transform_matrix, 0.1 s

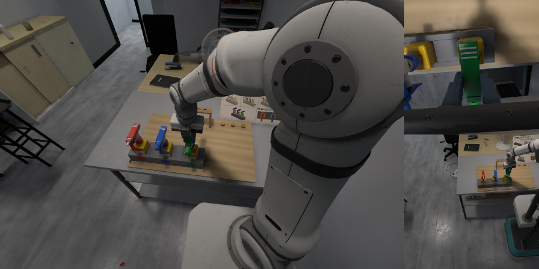R 369 249 984, 1 0 -100, -2 -100 0, 24. Base. Camera -1 159 1488, 62 7 -78, 11 -99 0
matrix: 1.000 -0.025 0.007 0.369 -0.025 -1.000 -0.003 0.249 0.007 0.002 -1.000 0.984; gripper: 0.024
base: 0.000 0.000 0.000

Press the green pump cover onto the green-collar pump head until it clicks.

matrix: 1.000 -0.025 0.010 0.370 -0.025 -1.000 -0.004 0.248 0.010 0.004 -1.000 0.986; gripper: 0.000
